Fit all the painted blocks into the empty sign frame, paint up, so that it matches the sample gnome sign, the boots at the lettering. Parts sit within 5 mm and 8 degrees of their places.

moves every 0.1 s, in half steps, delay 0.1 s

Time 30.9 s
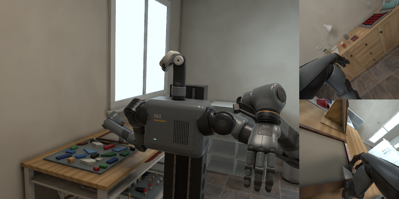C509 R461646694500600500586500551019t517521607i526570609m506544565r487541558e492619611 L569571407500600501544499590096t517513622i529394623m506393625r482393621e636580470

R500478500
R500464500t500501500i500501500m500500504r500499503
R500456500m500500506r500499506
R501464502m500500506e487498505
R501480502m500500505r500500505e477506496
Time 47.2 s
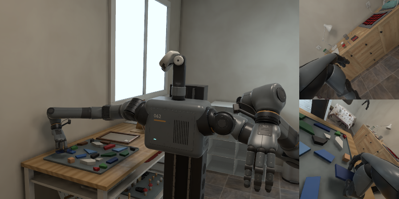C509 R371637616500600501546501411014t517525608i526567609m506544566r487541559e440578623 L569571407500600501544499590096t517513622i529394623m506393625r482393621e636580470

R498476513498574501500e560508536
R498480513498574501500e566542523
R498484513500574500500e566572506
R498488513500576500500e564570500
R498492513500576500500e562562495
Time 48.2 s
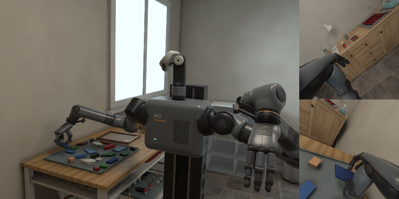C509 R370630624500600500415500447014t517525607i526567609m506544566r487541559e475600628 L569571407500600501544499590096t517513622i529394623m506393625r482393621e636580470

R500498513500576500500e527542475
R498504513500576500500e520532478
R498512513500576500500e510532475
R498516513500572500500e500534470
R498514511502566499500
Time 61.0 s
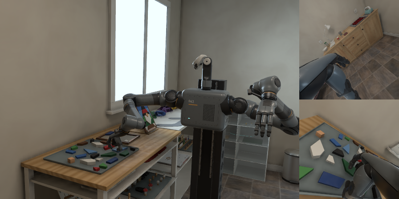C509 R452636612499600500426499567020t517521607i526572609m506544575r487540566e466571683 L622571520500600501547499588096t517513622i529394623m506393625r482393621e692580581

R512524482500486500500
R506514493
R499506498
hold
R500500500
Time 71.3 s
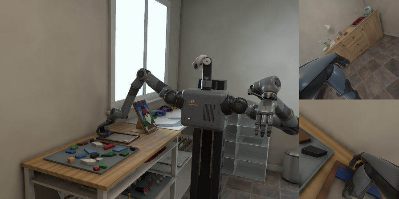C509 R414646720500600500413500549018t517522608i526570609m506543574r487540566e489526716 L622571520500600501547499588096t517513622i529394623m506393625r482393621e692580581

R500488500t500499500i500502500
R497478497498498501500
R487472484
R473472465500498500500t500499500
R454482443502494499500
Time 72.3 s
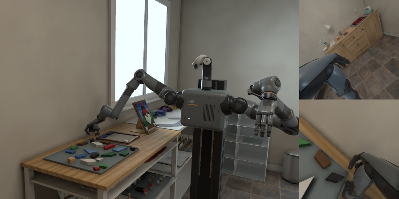C509 R394638695501600500404501529020t517521608i526572609m506543575r487540566e482531711 L622571520500600501547499588096t517513622i529394623m506393625r482393621e692580581

R444478402501464502500
R448478396501468502500
R452482396501466502500
R457486399500460500500
R467494412500448500500
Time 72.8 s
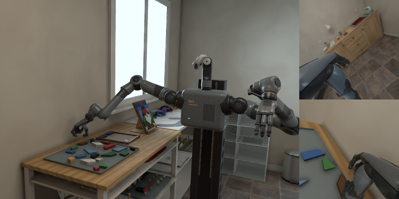C509 R380633668501600500400501496020t517521608i526572609m506543575r487540566e475544706 L622571520500600501547499588096t517513622i529394623m506393625r482393621e692580581

R476502428499440503500
R482508445499438503500
R487510456501440502500
R490512463501442502500
R491514467501442502500
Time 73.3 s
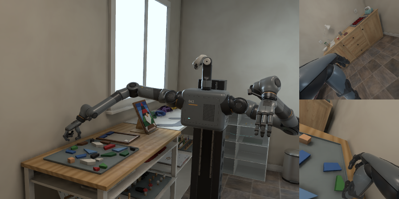C509 R374634651500600500417500444020t517521608i526572609m506543575r487540566e469556698 L622571520500600501547499588096t517513622i529394623m506393625r482393621e692580581

R495514472500446500500
R497512477500454500500
R499512486501466502500
R500512494501480502500
R499510498
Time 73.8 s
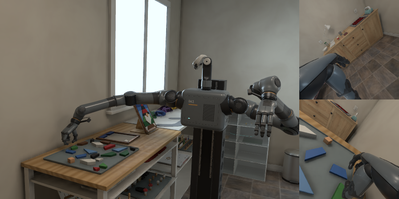C509 R373638644500600499446499416020t517521608i526572609m506543575r487540566e467568687 L622571520500600501547499588096t517513622i529394623m506393625r482393621e692580581

R500504500502498499500
hold
R500500500500500500500
hold
hold
hold
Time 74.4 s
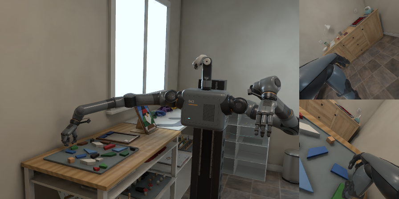C509 R373639644500600500448500415020t517521608i526572609m506543575r487540566e466569686 L622571520500600501547499588096t517513622i529394623m506393625r482393621e692580581

hold
R499500503
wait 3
R502504495
R504508488
R506518476
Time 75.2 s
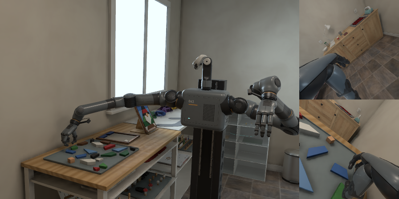C509 R373640644500600500448500415020t517521608i526572609m506543575r487540566e466569685 L622571520500600501547499588096t517513622i529394623m506393625r482393621e692580581

R505524470
R503530475
R502530484
R501522491
R499512498
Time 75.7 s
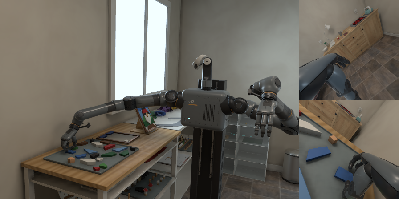C509 R374647638500600500448500415020t517521608i526572609m506543575r487540566e467574680 L622571520500600501547499588096t517513622i529394623m506393625r482393621e692580581

R500506500
hold
R500498500500502500500
hold
R501500502
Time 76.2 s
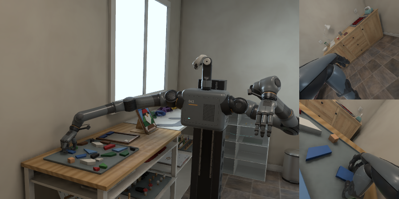C509 R374648638500600500447500415020t517521608i526572609m506543575r487540566e467574680 L622571520500600501547499588096t517513622i529394623m506393625r482393621e692580581

hold
Rt500503500i500497500
Rt500505500i500495500
hold
Ri500495500
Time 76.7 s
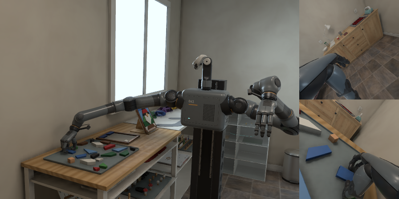C509 R374648638500600500447500415016t517524608i526569609m506543575r487540566e467574680 L622571520500600501547499588096t517513622i529394623m506393625r482393621e692580581

Rt500499499i500499499
Rt501501498i500497498m500500497r500501498
Rr500500497
Rt501503499i500497499m500500497
Rt500503500m500500497r500500497
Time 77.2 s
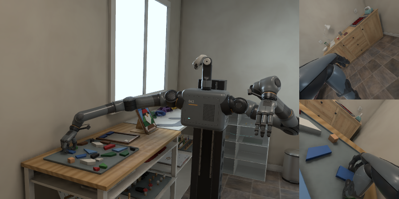C509 R374648638500600500447500415015t518524607i526567608m506544572r487540564e467574680 L622571520500600501547499588096t517513622i529394623m506393625r482393621e692580581

Rm500500497r500500497
Ri500496499m500500497
R500500500m500500497r500500497
R500492500e500490500 L500490500e500492500
R500476500m500500497r500501498e499476498 L500474500e500476500
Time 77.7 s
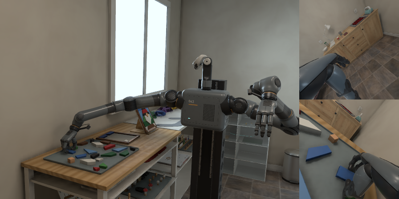C509 R374647638500600500447500415014t517525608i526567609m506544568r487540560e467573680 L622571520500600501547499588096t517513622i529394623m506393625r482393621e692579581

R500460500e500460500 L500460500e500460500
R501450502e500452504 L501450502e499452498
R500444500e499450509 L501446502e499450496
R500454500m500501499r500501499e500456504 L500454500e499458498
R500462500e501462502 L500462500e500462500
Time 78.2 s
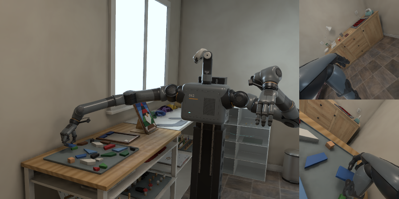C509 R374634638500600500447500415014t517525608i526567609m506544565r487541559e466561681 L622558520500600501547499588096t517513622i529394623m506393625r482393621e692567580

R500464500e500464500 L500464500e501464502
R500466500e500464496 L500468500e501466502
R500478500e500474489 L502480499e502474506
Re503490492 Le502488506
hold
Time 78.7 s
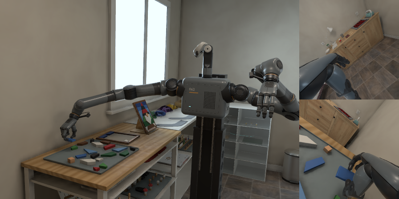C509 R374627638500600500447500415015t517525608i526567609m506545565r487542558e467554680 L622551520500600501547499588096t517513622i529394623m506393625r482393621e692559581

hold
hold
hold
R504506494500498500500
R511516489501496502500
R526524500501492502500
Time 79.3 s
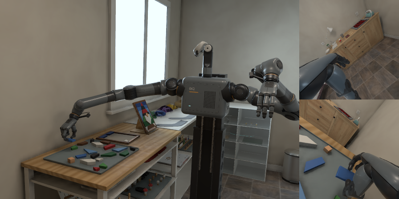C509 R375629637500600500448500415015t517525608i526567609m506545565r487542558e467555680 L622551520500600501547499588096t517513622i529394623m506393625r482393621e692560581

R543524522500486500500
R554512554499482498500
R559498584499482498500
R562488600500482500500e518430583 L501498502
R559484599499482498500
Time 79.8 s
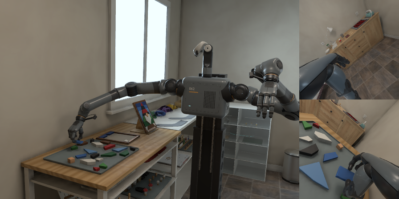C509 R387632650499600500460500408015t517525608i526567609m506545565r487542558e470544702 L622551520500600501547499588096t517513622i529394623m506393625r482393621e692559581

R546486583499486498500
R534490564499488498500
R529494555499490498500
R527494552501492497500
R527494547501492497500
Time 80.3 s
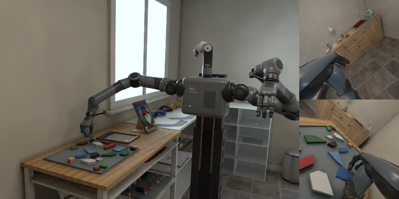C509 R398630670499600500471500404015t517525608i526567609m506545565r487542558e474532709 L622551520500600501547499588096t517513622i529394623m506393625r482393621e692559581

R526496543499492498500
R524498544499492498500
R522498545499492498500
R526498550500492500500
R537498567500488500500e531500550
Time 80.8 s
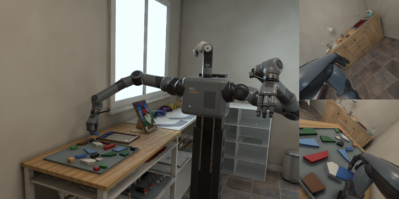C509 R405628682500600500478500402015t517525608i526567609m506545565r487542558e479531718 L622551520500600501547499588096t517513622i529394623m506393625r482393621e692559581

R547496585499484498500e541512565
R549494601499480498500e552530576
R551498607500472500500e558546574
R547506602500462500500e546562555
R542512595501450497500e527572526
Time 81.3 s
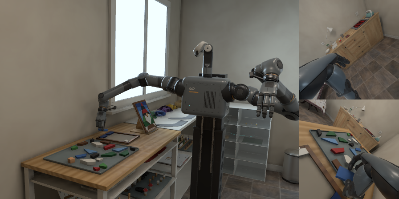C509 R418627708499600500499500400015t517525608i526567609m506545565r487542558e493540736 L622551520500600501547499588096t517513622i529394623m506393625r482393621e692560581

R538518588501440497500e502570499
R532522580502434499500
R526524569502430499500
R522522560501428497500e459532452
R516520550502432499500e460526454
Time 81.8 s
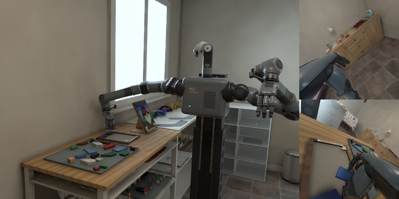C509 R427633731499600499555500416015t517525608i526567609m506545565r487542558e489554731 L622551520500600501547499588096t517513622i529394623m506393625r482393621e692560581

R510520541502438499500
R507522529502452499500
R504524520502464499500
R500522511503478501500
R499516503
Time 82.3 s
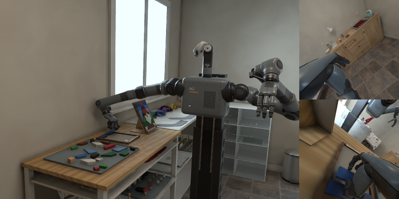C509 R430639740500600499586500449015t517525608i526567609m506545565r487542558e483560722 L622551520500600501547499588096t517513622i529394623m506393625r482393621e692559581

R500508500
R499504498502500499500
hold
hold
hold
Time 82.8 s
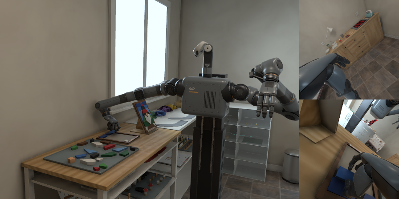C509 R430641740500600500587500451015t517525608i526567609m506545565r487542558e483561721 L622551520500600501547499588096t517513622i529394623m506393625r482393621e692559581

hold
R503500501500502500500
R505502502498504501500
R505504502498506501500
R504508500
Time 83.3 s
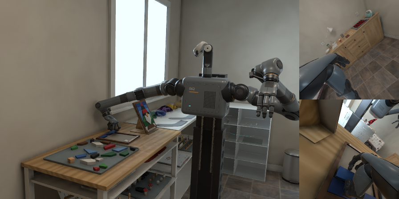C509 R431642740500600500586500449015t517525608i526567609m506545565r487542558e484561722 L622551520500600501547499588096t517513622i529394623m506393625r482393621e692559581

R503508501
R500506500
R500506500
R500506500
R500508500
